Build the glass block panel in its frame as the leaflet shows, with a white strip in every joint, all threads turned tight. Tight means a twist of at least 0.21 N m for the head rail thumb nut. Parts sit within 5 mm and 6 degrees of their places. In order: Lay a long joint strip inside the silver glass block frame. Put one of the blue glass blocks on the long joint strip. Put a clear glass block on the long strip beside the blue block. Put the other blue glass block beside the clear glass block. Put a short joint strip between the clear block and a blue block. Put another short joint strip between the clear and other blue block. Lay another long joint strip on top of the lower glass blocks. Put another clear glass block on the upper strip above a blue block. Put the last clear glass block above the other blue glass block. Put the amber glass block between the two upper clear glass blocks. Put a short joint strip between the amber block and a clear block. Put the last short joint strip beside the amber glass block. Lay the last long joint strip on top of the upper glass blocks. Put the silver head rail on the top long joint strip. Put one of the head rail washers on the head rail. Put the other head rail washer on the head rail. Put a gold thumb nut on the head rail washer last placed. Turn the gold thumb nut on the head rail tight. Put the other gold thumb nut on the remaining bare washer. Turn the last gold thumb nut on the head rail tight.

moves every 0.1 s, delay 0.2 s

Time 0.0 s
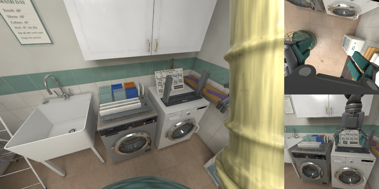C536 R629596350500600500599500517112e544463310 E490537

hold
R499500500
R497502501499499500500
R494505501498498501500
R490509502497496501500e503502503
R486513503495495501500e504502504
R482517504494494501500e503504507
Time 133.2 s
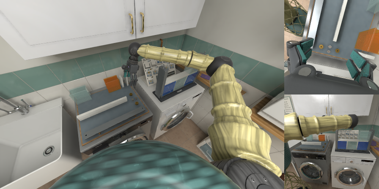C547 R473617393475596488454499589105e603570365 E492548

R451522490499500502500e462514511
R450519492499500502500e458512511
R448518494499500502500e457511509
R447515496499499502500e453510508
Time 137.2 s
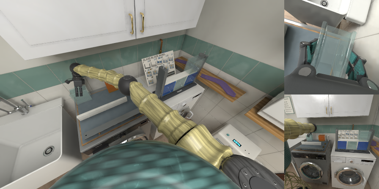C547 R360650400468593482451500587080e483588352 E492548

R502484500
R509476498
R519473496
R534473495500500501500e548493529
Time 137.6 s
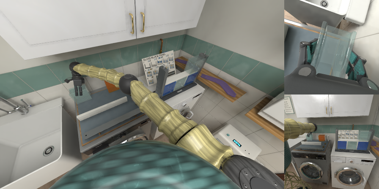C547 R362646399468593482452500588080e488585354 E492548

R545477494
R552483493
R555486490e566499524
R555487489
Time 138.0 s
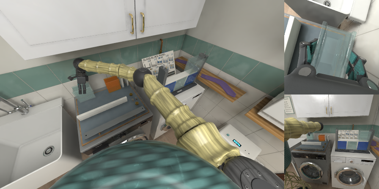C547 R378639397467593483452499588080e511582366 E492548

R555487490499499501500
R554486491e559496512
R555486491e559499508
R555486491500500500500e556495506
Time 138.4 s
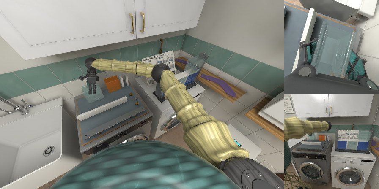C547 R402635392466593483452499588080e538582373 E492548

R554486491e556494503
R554485491e556496500
R554484491
R554484491
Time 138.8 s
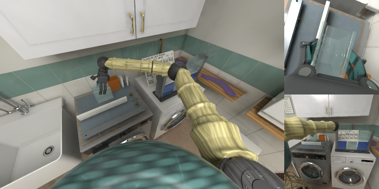C547 R425631388466593483452498588080e563581374 E492548

R554483492e553493493
R554482493e554497490
R554483492e553494488
R553481493e551492486
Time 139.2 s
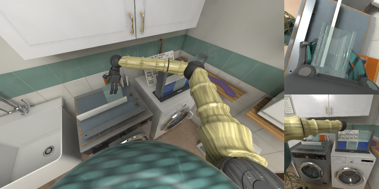C547 R448626385466593483452498588080e586578370 E492548

R553480493e550491484
R553480493e548491482
R553480493500500499500e548490480
R553479494e546490478
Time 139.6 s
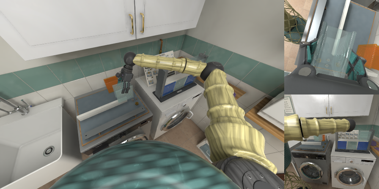C547 R471621381466593483452499588080e607576363 E492548

R552480493501499499500e546490476
R553479494e546490473
R553480493500500499500e543495472
R553479494500500499500
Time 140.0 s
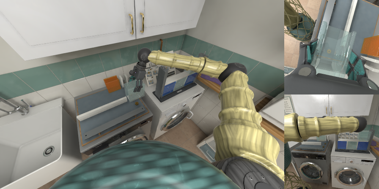C547 R494613378468593484451498587080e627571352 E492548

R552482494
R553482495e539493466
R553482495501500499500e539497464
R555483497e536497463
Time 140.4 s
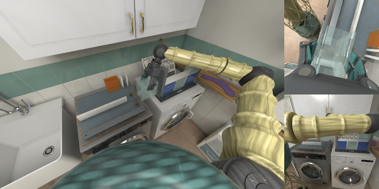C547 R513608376468593484451499587080e641569342 E492548

R554484499500500499500e534497463
R554487503
R553489508
R551492515
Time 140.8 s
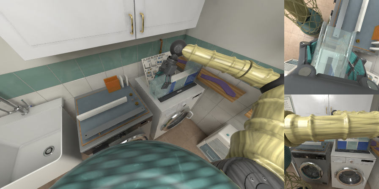C547 R540603375469594484451499587080e659569322 E492548

R550494522500500500500e516503477
R547496528499500501500
R544498531
R538499530
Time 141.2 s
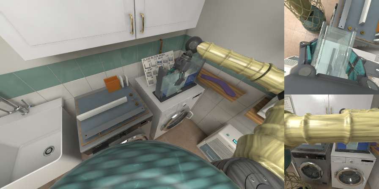C547 R562602384469593483451500587080e666569312 E492548

R531499526
R523498520
R516497514500500501500e500502500
R507495507e500504501
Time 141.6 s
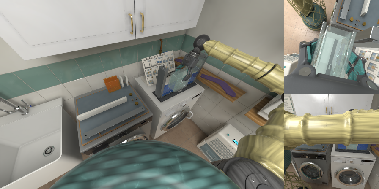C547 R576604395468593482451500587080e667568310 E492548

hold
hold
hold
hold
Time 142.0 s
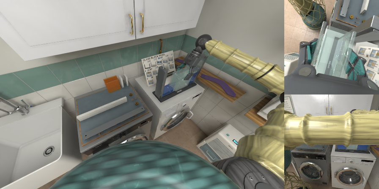C547 R578604397467593482451499587080e666570310 E492548

hold
R495497508
R489497518
R483497527
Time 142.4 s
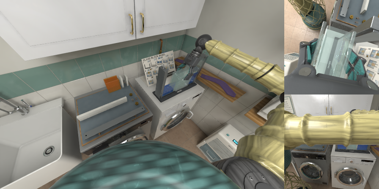C547 R577604399467593482451499587080e666570312 E492548

R480496531
R480496531
R482496528e480503525
R487496522e483503520
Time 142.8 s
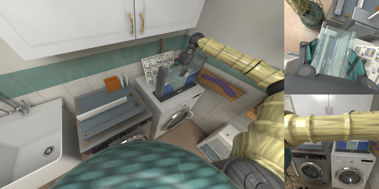C547 R570605411467593482451500587080e658569324 E492548

R490497516
R492496509
R491496502
R490496498
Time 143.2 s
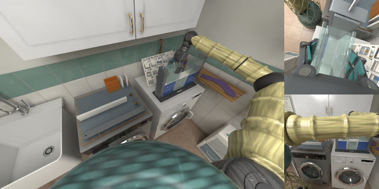C547 R565605419467593482451500587080e651570331 E492548

R491497495
R495501496
R498503498
hold
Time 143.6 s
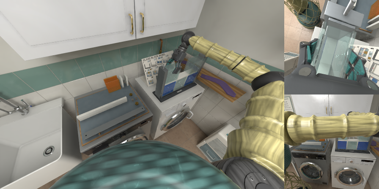C547 R562606419467593482451499587080e651570332 E492548

R500496499
hold
hold
hold
R499499498500500499522
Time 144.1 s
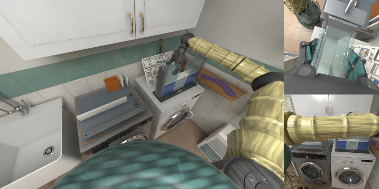C547 R562607419467593482451499587080e651570332 E492548

hold
R499498499500500500500
hold
hold
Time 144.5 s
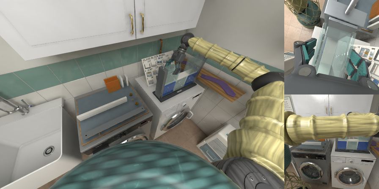C547 R562607419468593483451499587102e651570332 E492548

hold
R499497499
R498489499
R497479498500500499500
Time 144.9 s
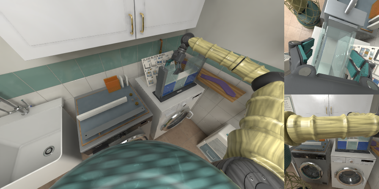C547 R562607419468593483451499587102e651570332 E492548

R493471496500500497500e494491506
R486467494500500496500e490489510
R475471491500500495500e487486512
R463477489500500494500e481484517
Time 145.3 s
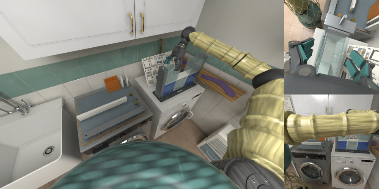C547 R559596417471594483451501587102e649566334 E492548

R454486487500500494500e477488520
R449492488501500495500e475491521
R447503488502500497500e476498520
R448510490503500498500e476499519
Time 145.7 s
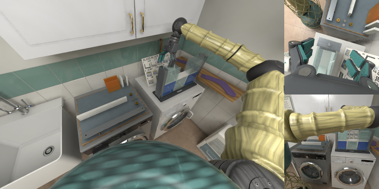C547 R541588412479596483452504587102e640560342 E492548

R451519492505500499500e478504517
R453525493506500500500e480508515
R456531495506500500500e479510515
R457534496506500500503e478511515
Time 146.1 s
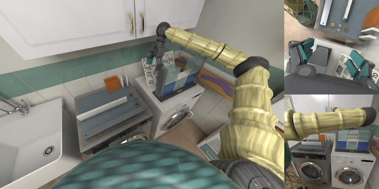C547 R519596409481598490452500588102e630561350 E492548

R458536498506500500500e476510515
R459536499506500499500e475512515
R459535501506500499500e471511516
R458533503506500499500e469511516
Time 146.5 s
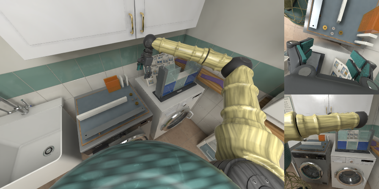C547 R501611408483599498452493587105e619566358 E492548

R457534506505501498500e464513517
R456531509504501497500e459510518
R455529512503500497500e453510517
R454523515502500497500e450506516
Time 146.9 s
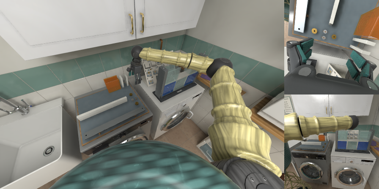C547 R482626411486599505452489587105e603571366 E492548

R452516518500500496500e443505515
R451509521499500496500
R451504523498501496500e437498510
R451501524498501497500e435502507
